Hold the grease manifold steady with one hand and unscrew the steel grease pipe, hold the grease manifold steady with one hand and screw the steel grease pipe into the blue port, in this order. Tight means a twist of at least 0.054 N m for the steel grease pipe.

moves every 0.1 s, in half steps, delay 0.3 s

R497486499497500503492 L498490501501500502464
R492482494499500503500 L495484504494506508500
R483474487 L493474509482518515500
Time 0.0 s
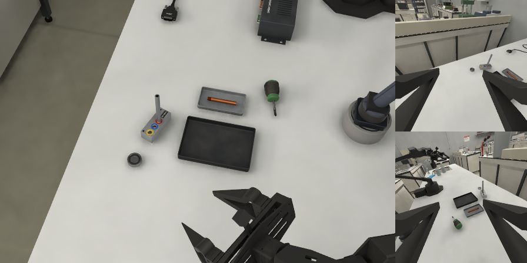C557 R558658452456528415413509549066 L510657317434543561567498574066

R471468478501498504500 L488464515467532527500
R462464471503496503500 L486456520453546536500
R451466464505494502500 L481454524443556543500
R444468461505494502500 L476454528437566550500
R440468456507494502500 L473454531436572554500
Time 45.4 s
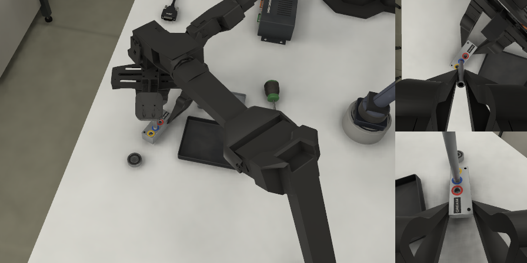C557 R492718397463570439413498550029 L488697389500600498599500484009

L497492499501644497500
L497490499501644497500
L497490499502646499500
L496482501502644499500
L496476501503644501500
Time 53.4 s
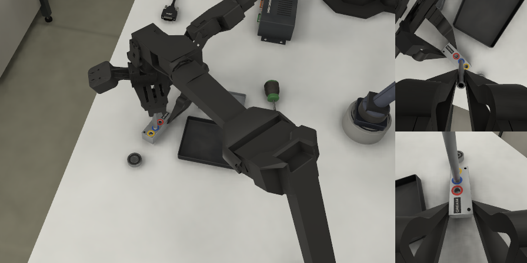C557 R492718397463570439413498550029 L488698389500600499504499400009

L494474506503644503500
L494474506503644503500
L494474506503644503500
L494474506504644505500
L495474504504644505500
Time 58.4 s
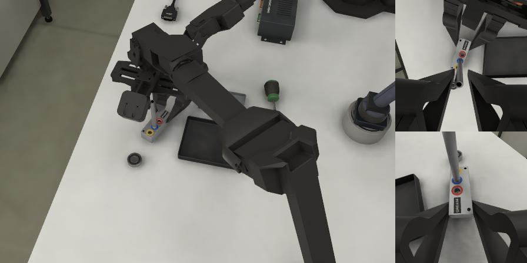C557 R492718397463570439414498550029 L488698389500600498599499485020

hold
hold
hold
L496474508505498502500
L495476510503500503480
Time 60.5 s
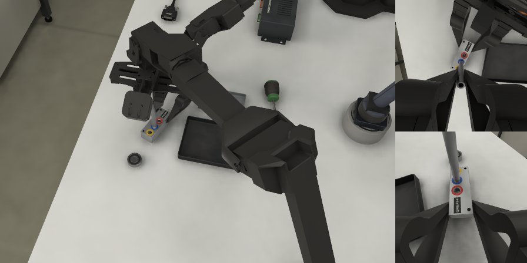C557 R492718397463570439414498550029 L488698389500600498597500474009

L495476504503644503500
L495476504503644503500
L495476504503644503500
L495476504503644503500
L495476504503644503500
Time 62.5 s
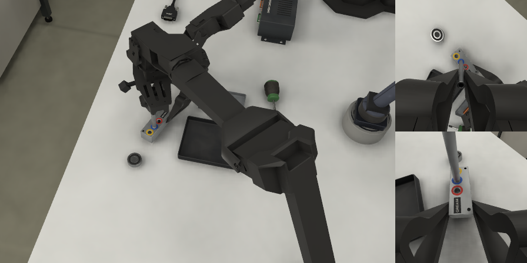C557 R492718397463570439414498550029 L487698389500600498479501598009

L495478504503600503500
L495476504506558504511
L495476504506524504500
hold
hold
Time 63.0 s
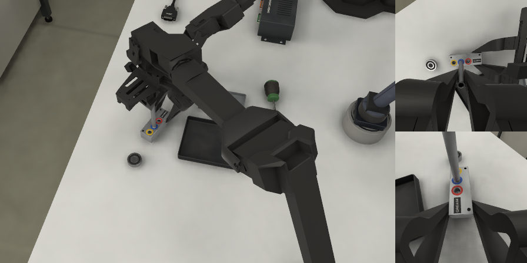C557 R492718398463570439414498550029 L487698389500600499568501574014

L497476503505494502500
L499476503505454502500
L499476503505404502500
L499476503506370504500
L497476503506358504500
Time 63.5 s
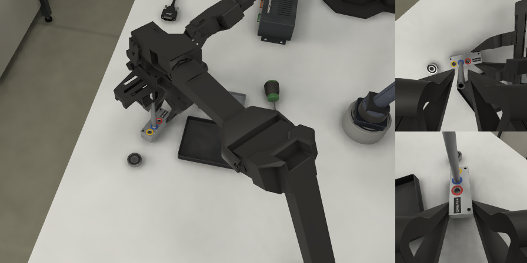C557 R492718398463570439414498550029 L487698390500600499569501573020

L497476503506356504500
L497476503508356504500
L497476503508356504500
L498476505508356504500
L499474503508354504500
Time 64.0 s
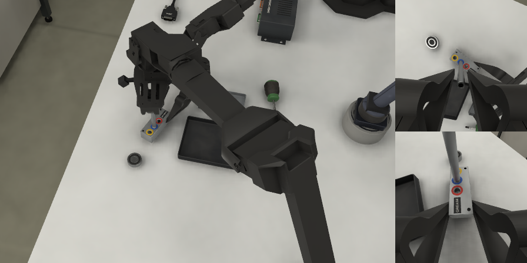C557 R492718398463570439414498550029 L487698389499600499482501598020

L499474503507354502500
L499474503507354502500
L497474503506354504500
L497474503506354504500
L495474504506356504500
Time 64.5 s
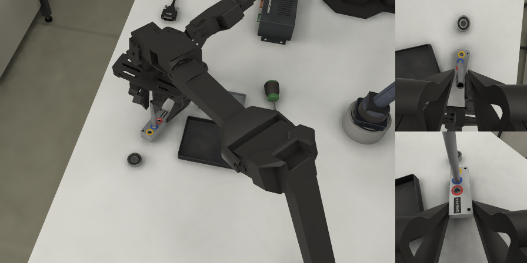C557 R492718398463570439414498550029 L487698390500600499405500532020

L496474506508356504500
L496474506508356504500
L496474506508356504500
L496474506508356504500
L496474506508354504500
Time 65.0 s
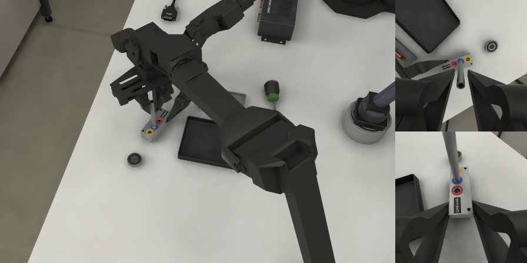C557 R492718398463570439414498550029 L487698389500600498434499425020

L496474506508354504500
L496474506506356504500
L496474506506356504500
L496474506506356504500
L496474506508354506500
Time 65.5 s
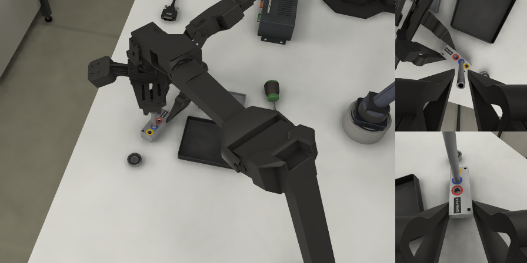C557 R492718398463570439414498550029 L488698389500600499534499406020

L496474506508354506500
L496472506508354506500
L497472503506356504500
L497472503506364504500
L497472503506404504500
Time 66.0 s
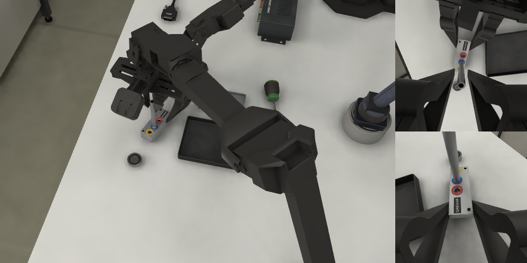C557 R492718398463570439414498550029 L487698390500600499597500475020

L498472505506448504500
hold
hold
L498472505506498504480
hold
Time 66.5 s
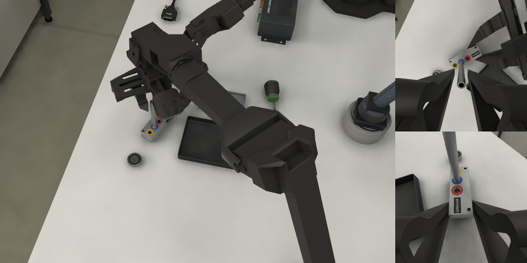C557 R492718398463570439414498550029 L487698389500600498589501546020

hold
hold
L496472506506508504500
L496472506506548504500
L496472506505594502500
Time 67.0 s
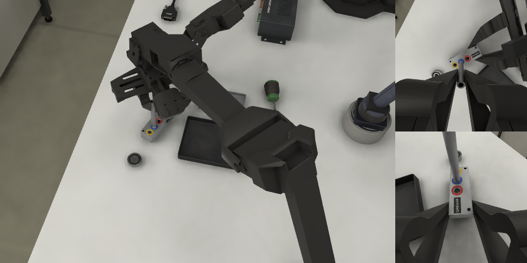C557 R492718398463570439414498550029 L487698389500600498588501547009

L496472506505628502500
L496472506503640503500
L496472506505642502500
L494472506505644502500
L494472506505644502500
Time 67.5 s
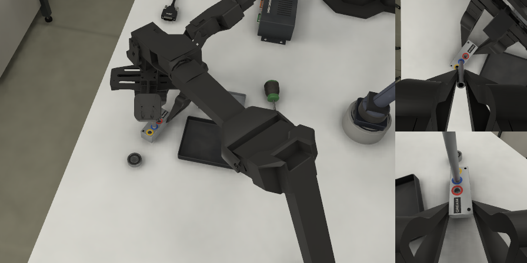C557 R492718397463570439414498550029 L488698389500600498600500495009

L494472506505644502500
L494472508506644504500
L494474508506644504500
L494474508506644504500
L494474508506644504500
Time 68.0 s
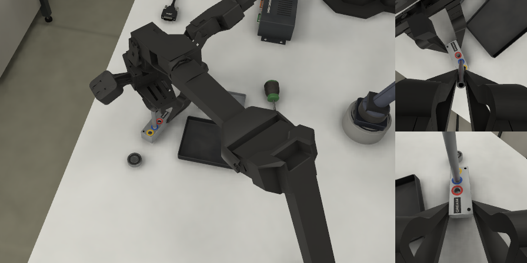C557 R492718397463570439414498550029 L488698389500600498545498410009

L496472508506644504500
L496474508506644504500
L496472508504644505500
L496472506504644505500
L496472506504644505500
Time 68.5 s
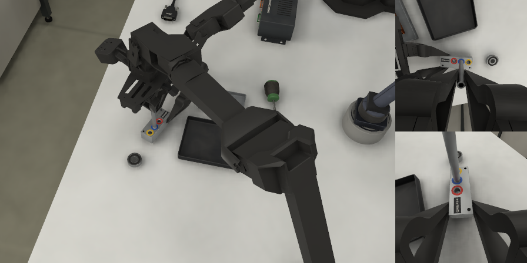C557 R492718397463570439414498550029 L488698389500600498435499424009

L496472506503644503500
L496472506503644503500
L496472506503644503500
L494472506506644504500
L494474506506644504500
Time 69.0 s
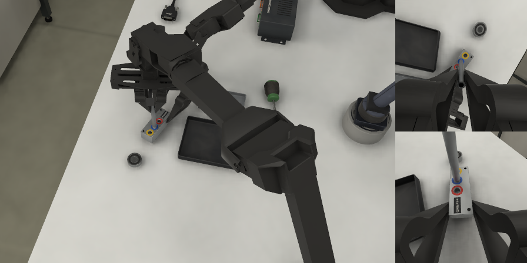C557 R492718397463570439414498550029 L488698389500600498400500509009

L494474506506644504500
R490458497496500506500 L494474506506644504500
L496474506506644504500
L496474506506644504500
L496474506503644503500
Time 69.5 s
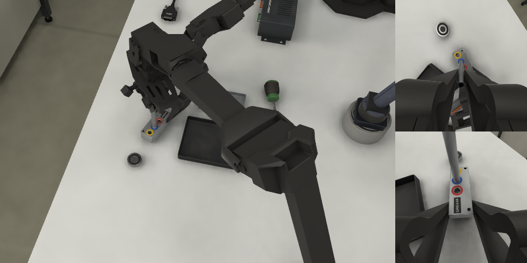C557 R492718397463570439414498550029 L488698389500600498459502591009

L496474506503636503500
L496474506504600505500
L494474506506558504511
L494474508506526504500
hold
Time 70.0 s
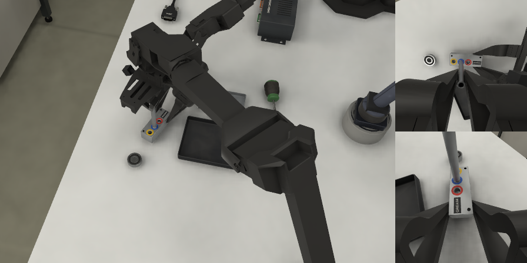C557 R492718397463570439414498550029 L488698389500600498562501578009

hold
L496474506506494504500
L496474506506454504500
L496474506506408504500
L496474506506376504500
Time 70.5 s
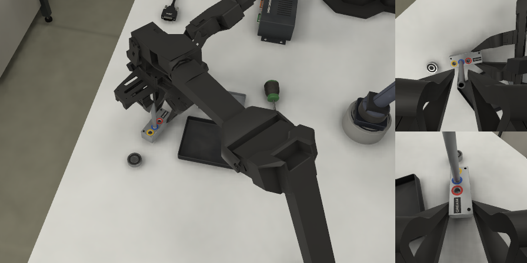C557 R492718397463570439414498550029 L488698389500600498570501571020

L496474506506364504500
L496474506506362504500
L494474506506360506500
L494474506506360506500
L494474506508360506500
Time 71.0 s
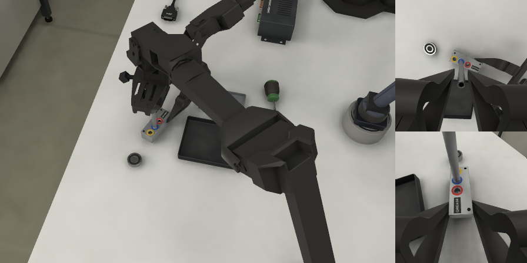C557 R492718397463570439414498550029 L488698389500600498496502600020

L494474508508360506500
L496474508508360504500
L498474505508360504500
L498474505506360504500
L498474505506360504500
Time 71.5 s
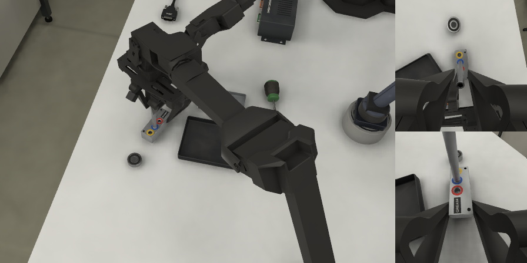C557 R492718397463570439414498550029 L487698389500600499412500547020

L498474505506360504500
L496474506506362504500
L496472506508362504500
L496472506508362504500
L494472506508360504500
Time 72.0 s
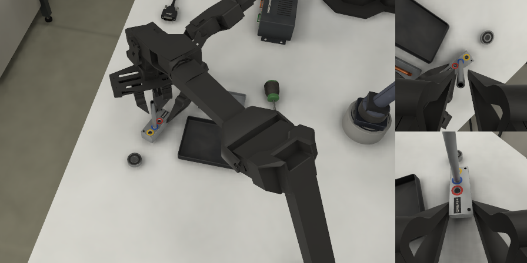C557 R492718397463570439414498550029 L487698389500600498409499458020

L494472506506360504500
L494472506506358506500
L494472506506360506500
L494474506506360506500
L494474506508360504500
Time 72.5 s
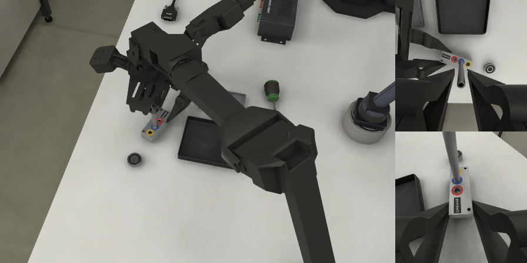C557 R492718397463570439414498550029 L488698389500600498489498401020

L496474506508360504500
L494474506508360504500
L494474506506368504500
L493474505506406504500
L493474505506450504500
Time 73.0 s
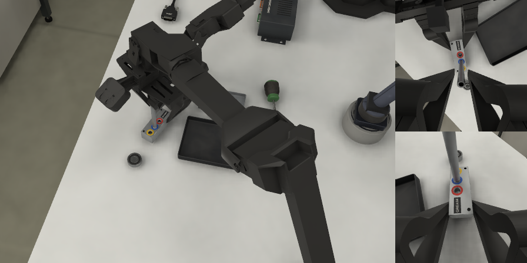C557 R492718397463570439414498550029 L488698389500600498579499439020

hold
hold
L493474505506496504480
hold
hold
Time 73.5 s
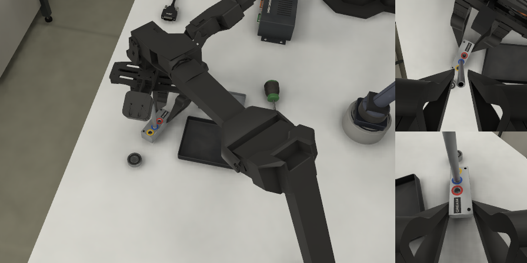C557 R492718397463570439413498550029 L488698389500600498599499486020

hold
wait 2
L493474505506524504500
L495474504506572504500
L495474504505616502500
L495474504503638503500
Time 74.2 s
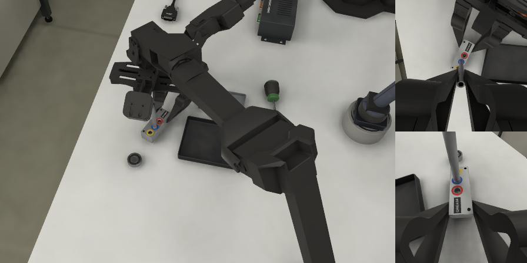C557 R492718397463570439413498550029 L488698389500600498599499486009

L495474504503644503500
L495474504503644503500
L495476504505646502500
L495476504505646502500
L495476504506646504500
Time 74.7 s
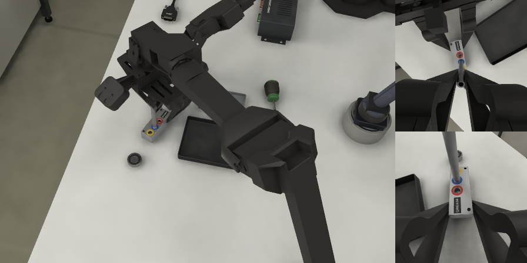C557 R492718397463570439413498550029 L488698389501600498554498416009

L495474504506644504500
L495474504505644502500
L497474503503646503500
L497474503503646503500
L498474505503646503500
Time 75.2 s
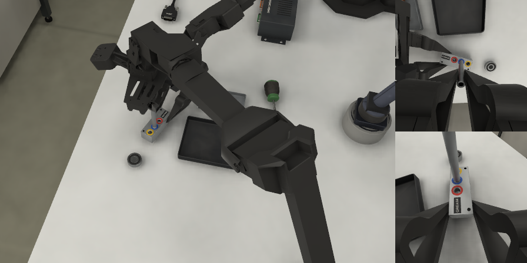C557 R492718398463570439414498550029 L488698389500600499452499412009

L498474505505646502500
L498474505505646502500
L498474505505646502500
L498474505505646502500
L498474505505646502500
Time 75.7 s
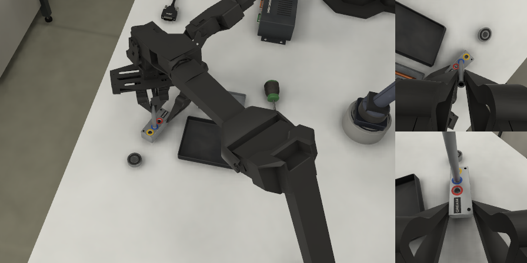C557 R492718397463570439413498550029 L488698389501600498400501500009

L498474505505646502500
L498474505505634502500
L496474506506616504500
L496474506506592504500
L498474505506572504500
